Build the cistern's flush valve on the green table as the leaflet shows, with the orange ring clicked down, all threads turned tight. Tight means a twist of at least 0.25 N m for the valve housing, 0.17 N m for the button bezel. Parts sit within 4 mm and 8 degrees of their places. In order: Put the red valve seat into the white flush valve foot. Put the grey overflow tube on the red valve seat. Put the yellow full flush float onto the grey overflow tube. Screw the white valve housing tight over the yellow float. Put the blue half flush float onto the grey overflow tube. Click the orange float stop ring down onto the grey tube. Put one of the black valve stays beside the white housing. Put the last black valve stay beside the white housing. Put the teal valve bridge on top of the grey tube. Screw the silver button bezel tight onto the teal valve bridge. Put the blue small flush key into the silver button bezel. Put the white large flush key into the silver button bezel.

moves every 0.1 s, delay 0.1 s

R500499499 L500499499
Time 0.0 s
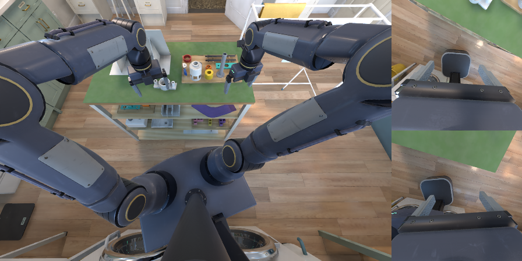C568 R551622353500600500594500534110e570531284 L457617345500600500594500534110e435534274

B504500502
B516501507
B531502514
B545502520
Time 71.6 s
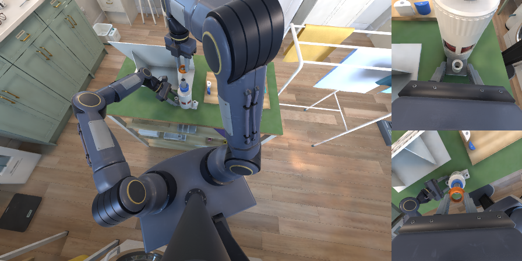C568 R489609370500600500586500450034e519533299 L475673371569571483477500403051e409601313

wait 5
R501500499
hold
hold
hold
R499511496
R497522494
R497527494
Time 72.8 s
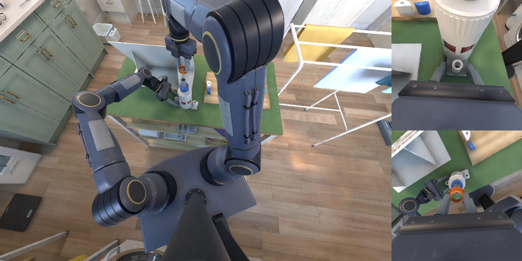C568 R489612369500600500586500450034e518533300 L475673371569571483477500403051e409601313

R498524495
R499519497
R500514498
R500518499
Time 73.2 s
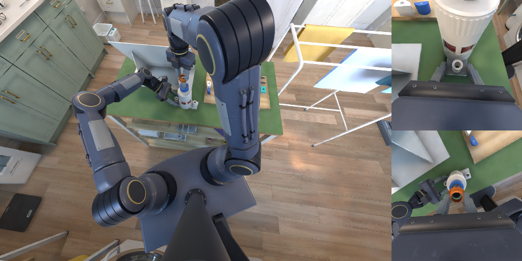C568 R488622368500600500586500450034e516534301 L475673371569571483477500403051e409601313

R501523499
R501521499
R500516499
R500512499
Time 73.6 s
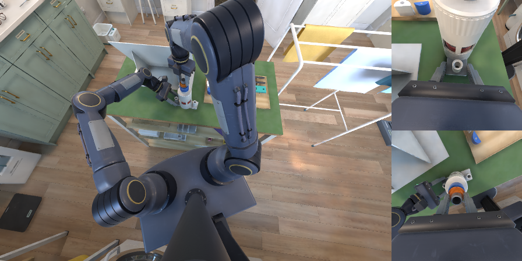C568 R488630368500600500586500450034e514536303 L475673371569571483477500403051e409601313

R500510499
R501510499
R501513499
R501514499
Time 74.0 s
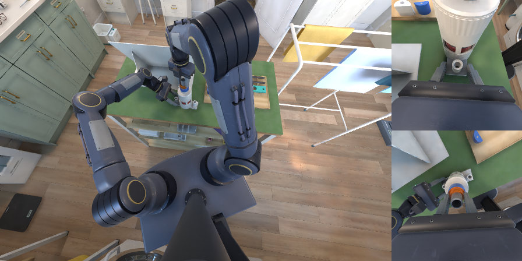C568 R487632368500600500586500450034e514537304 L475673372569571483477500403051e409601314

R501513499
R501507499
R501501499
R501497499
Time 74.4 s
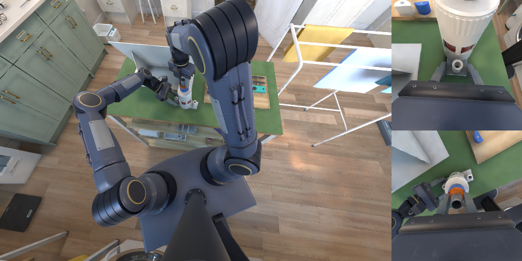C568 R487633368500600500586500450034e514537304 L475673372569571483477500403051e409601314

R501494499
R501493499
hold
hold
